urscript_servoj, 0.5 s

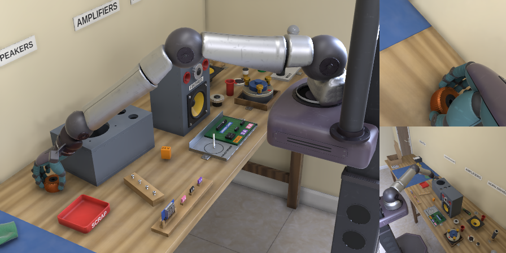R joints -33 82 -1 43 -31 22 46, 699 387 823, 0 0 -100, 97 23 0, 47, tips 16 22 124, 21 81 126, 4 88 125, -13 88 122, -28 86 109. Torso joints 771. Base. Camera -246 1169 1691, 45 -73 -51, -86 -50 -3
servoj([-0.5821, 1.4341, -0.0145, 0.7524, -0.5408, 0.3885, 0.7975])
rq_move(129)
set_thumb([0.016, 0.022, 0.124])
set_index([0.021, 0.081, 0.126])
set_middle([0.004, 0.088, 0.125])
set_ring([-0.013, 0.088, 0.122])
set_little([-0.028, 0.086, 0.109])
set_torso([0.771])
set_base([0.000, 0.000, 0.0000])

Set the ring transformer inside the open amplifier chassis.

servoj([-0.5980, 1.4786, -0.0651, 0.6593, -0.5203, 0.4699, 0.8905])
rq_move(67)
set_thumb([0.015, 0.003, 0.125])
set_index([0.021, 0.089, 0.126])
set_middle([0.004, 0.089, 0.125])
set_ring([-0.013, 0.089, 0.122])
set_little([-0.028, 0.091, 0.109])
set_base([0.000, 0.000, -0.0005])
